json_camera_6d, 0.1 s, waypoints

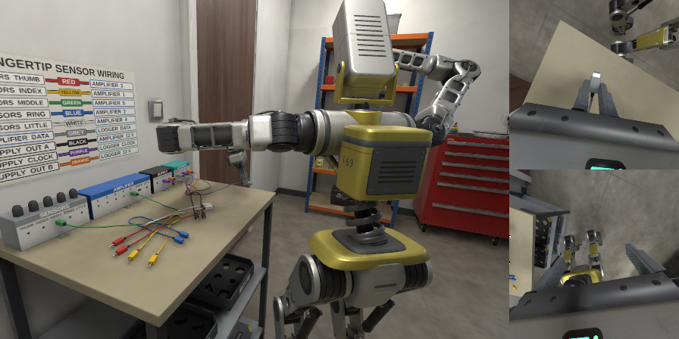R 418 -213 966, -4 96 26, 98 -1 20, 110. L -35 45 1004, 27 94 22, -10 26 -96, 17. Base. Camera 388, 4 -96 -27
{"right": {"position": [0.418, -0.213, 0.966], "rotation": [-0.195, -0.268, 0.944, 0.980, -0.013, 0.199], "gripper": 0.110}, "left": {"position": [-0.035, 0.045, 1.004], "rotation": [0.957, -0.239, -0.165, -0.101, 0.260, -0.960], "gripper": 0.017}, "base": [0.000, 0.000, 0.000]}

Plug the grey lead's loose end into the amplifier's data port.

{"right": {"position": [0.418, -0.213, 0.966], "rotation": [-0.195, -0.268, 0.944, 0.980, -0.013, 0.199], "gripper": 0.110}, "left": {"position": [-0.048, 0.030, 0.997], "rotation": [0.962, -0.271, -0.040, 0.035, 0.266, -0.963], "gripper": 0.000}, "base": [0.000, 0.000, 0.000]}
